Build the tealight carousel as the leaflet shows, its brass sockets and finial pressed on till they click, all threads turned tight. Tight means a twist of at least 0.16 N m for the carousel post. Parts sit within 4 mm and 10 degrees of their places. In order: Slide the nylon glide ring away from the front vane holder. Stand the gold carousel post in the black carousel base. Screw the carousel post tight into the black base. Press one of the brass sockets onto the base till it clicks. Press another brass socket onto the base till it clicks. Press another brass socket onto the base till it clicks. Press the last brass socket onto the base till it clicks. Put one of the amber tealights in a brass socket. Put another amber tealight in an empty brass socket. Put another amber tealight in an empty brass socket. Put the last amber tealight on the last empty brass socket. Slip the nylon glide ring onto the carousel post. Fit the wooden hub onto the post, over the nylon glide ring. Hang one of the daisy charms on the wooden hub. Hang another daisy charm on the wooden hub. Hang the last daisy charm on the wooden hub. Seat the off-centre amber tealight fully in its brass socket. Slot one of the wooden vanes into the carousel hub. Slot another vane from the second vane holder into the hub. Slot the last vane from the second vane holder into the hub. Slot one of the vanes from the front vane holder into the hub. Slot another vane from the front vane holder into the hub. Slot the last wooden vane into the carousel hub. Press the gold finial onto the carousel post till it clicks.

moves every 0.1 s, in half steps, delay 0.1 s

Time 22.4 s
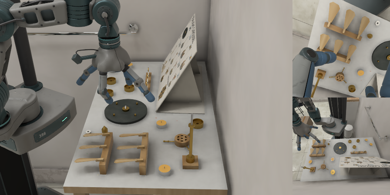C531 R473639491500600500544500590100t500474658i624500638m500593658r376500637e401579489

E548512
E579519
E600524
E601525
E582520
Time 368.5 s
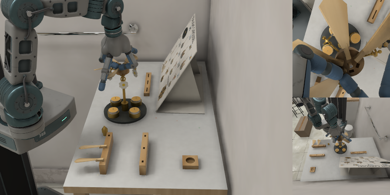C531 R472653553505599511589500455000t500490626i627500635m500510626r374500636e413575501

R496500504500536500500
R494500504500540500500
R496500504500538500500e492504506
R496502504500538500500
R494502504500538500500
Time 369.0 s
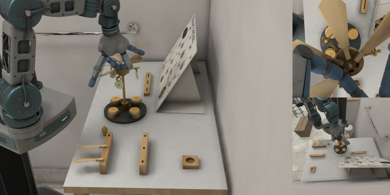C531 R471652554508599509570501429000t500490626i627500635m500510626r374500636e411575501

R496502506500538500500
R498500506500538500500
R498500506500538500500
R498500506500538500500
R498502506498536500500
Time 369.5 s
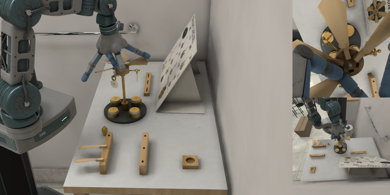C531 R470652555511599506541501409000t500490626i627500635m500510626r374500636e411575503

R498502506498534500500
R498502504500528500500
R500502502500520500500
R500502502500510500500
hold
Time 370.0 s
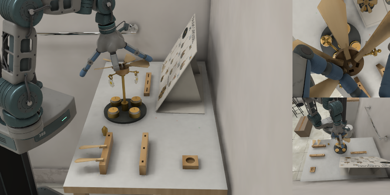C531 R469653556512599502517500401000t500490626i627500635m500510626r374500636e411575504

hold
hold
Rt500506495i501500499m500491491
Rt500501499i500500499m500498498
Rt500498500i500500501m500502500
Rt500496500m500504500
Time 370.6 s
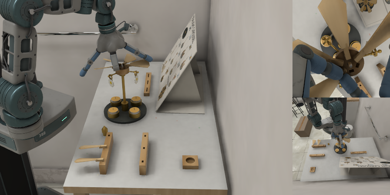C531 R469653556512599503516501401000t500490626i627500635m500510626r374500636e411575504

Rt500493500m500507500
R500500500t500493501i498500502m500507501r501500501
Rt500493502i498500502
Rt500495502i498500502m500502501
R500494500500500502500t500499501r501500501
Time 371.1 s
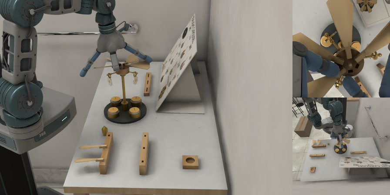C531 R469653556512599502516500401016t500482627i626500636m500517627r375500637e411575504

R502478500498500510500t500501501i499500501m500500501
R502464496496500518500i499500501
R500468484496500518500
R495480462t500501500
R487496430
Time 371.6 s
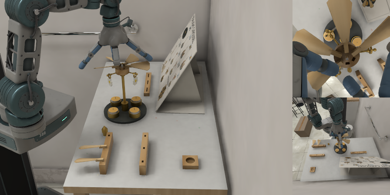C531 R469647554502600500516500401016t500482628i624500638m500517627r376500638e415576505

R484512408502500494500
R482530398502504484500
R482542400502508478500
R486552404500510484500
R490560408500510494500
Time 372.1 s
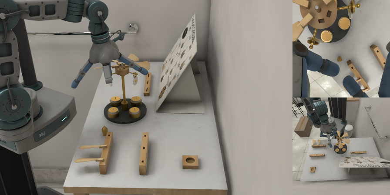C531 R465653530512599502513500401015t500483628i624500638m500517628r376500638e399573493

R492568412500510498500
R492570414500512498500
R492572416500512496500
R494574418500512496500
R494576420498512496500
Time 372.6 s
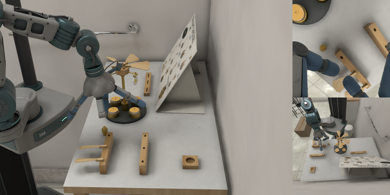C531 R463672507515599501503500400015t500483628i624500638m500517628r376500638e392573490

R494568422498510496500
R493552432500508498500
R495534446500506498500
R497516470
hold
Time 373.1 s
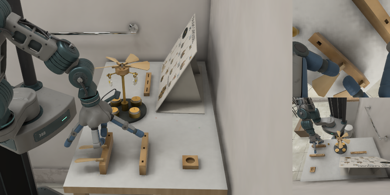C531 R462686490517599499495500400015t500483628i624500638m500517628r376500638e395575488

hold
hold
R502516502
R502530502e520510502
R502530502e518510502
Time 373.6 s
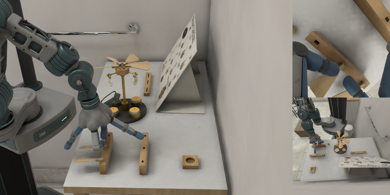C531 R462688490517599499495500400015t500483628i624500638m500517628r376500638e396575488

R500520500e510508502
R500516500
R500514500
R500510500
hold
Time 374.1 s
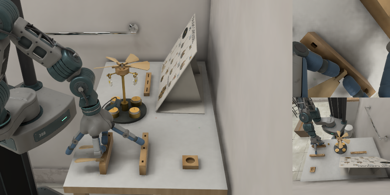C531 R462693490517598499495500400015t500483627i624500638m500517627r376500638e400577489

Rt500499501m500501501
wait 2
Rt500504501m500496501
hold
Rt500504501
Rt500504501m500496501
Rt500504501m500496501
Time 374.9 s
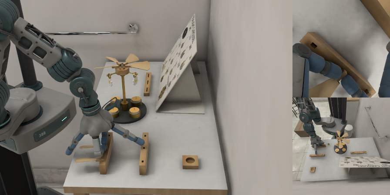C531 R462693490517598499495500400006t500488626i624500638m500513626r376500638e400577489

Rt500501500i499500501m500498499r501500501
Rt500504495i497500503m500492492r503500503
Rt500507491i493500506m500486485r506500505
Rt500508490i493500506m500485484r507500506
Rt500509493i493500506m500486487r507500505
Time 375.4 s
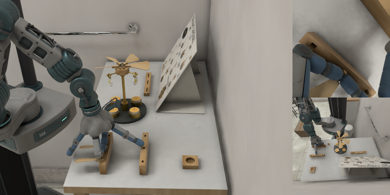C531 R462693490517598499495500400001t500490624i620500641m500510624r379500641e400577489

Ri493500505r507500505
Ri493500505r507500505
Ri493500505r507500505
Ri507500494m500486486r492500493
Ri510500492r486500488
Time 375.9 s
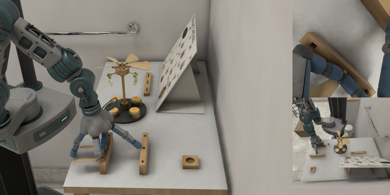C531 R462693490517598499495500400001t500490625i611500649m500510625r389500648e400577489

Ri509500493r485500488
Ri510500491
hold
hold
Rr500500499
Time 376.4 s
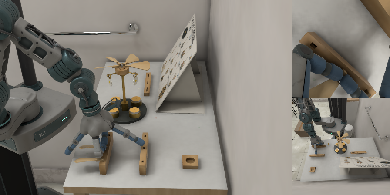C531 R462693490517598499495500400001t500490625i625500637m500510625r373500635e400577489

hold
hold
hold
R498482502
R500460506500496500500
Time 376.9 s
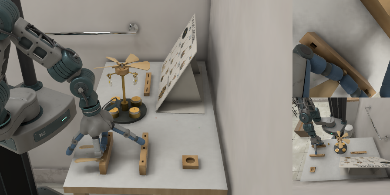C531 R462693490517599499495500400001t500490625i626500636m500510625r377500638e400577489

R504446520498486502500
R507442536498474504500
R511438546496468504500
R509436548496466504500
R509438550498464504500
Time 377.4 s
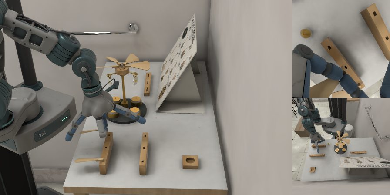C531 R463678497516599500515498401000t500490626i626500636m500510625r377500638e393575489

R509440550498464506500
R511442550498464506500
R511442550498464504500
R511444550498464504500
R509446550498464504500
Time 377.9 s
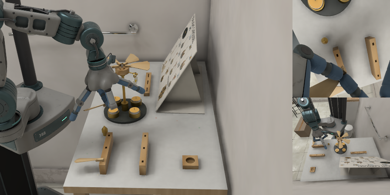C531 R465662511512599502546497411000t500490626i626500636m500510625r377500638e392574490

R511450552500464504500
R511452554500464504500
R513454558498466504500
R513460562498466506500
R515470568498464506500
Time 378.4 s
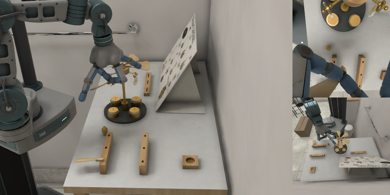C531 R468649525507600504572497431000t500490626i626500636m500510625r377500638e398573491

R515480572498464506500
R515490576498466504500
R512498578500466502500
R511502574500468502500
R511504564502472500500
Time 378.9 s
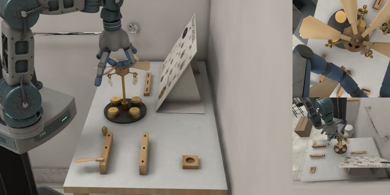C531 R471645545502600504591500458000t500490626i626500636m500510626r377500638e411574499

R507514542506482498500
R502522518508492498500
R498516504
hold
hold
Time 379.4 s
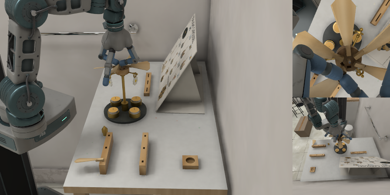C531 R472649553502600507595500468000t500490626i626500636m500510626r377500638e416575503

hold
hold
R500500500500504498500
R498502500502512498500
R496502500502518498500
